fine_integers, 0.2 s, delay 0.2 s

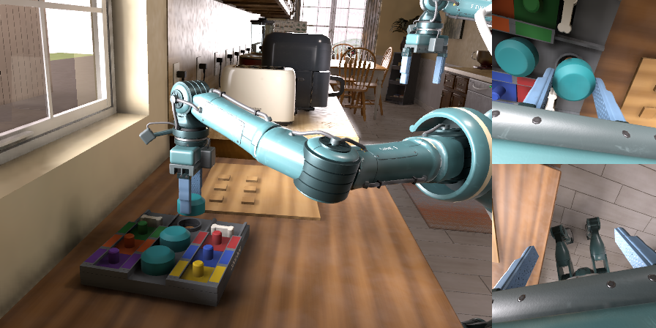R 414 -47 299, 0 0 -100, 0 -100 0, 110. L 253 669 80, 0 0 -100, 82 -57 0, 54. Base. Camera -530 900 416, 87 -39 -30, -39 -92 4
41350,-4708,29861,-31410,-8,5,11000,25261,66878,7981,27804,14540,-13,5446,0,0,0

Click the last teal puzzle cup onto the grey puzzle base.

41370,-4721,29824,-31414,-4,3,11000,24670,67339,6015,27827,14541,-7,4137,1,3,-4
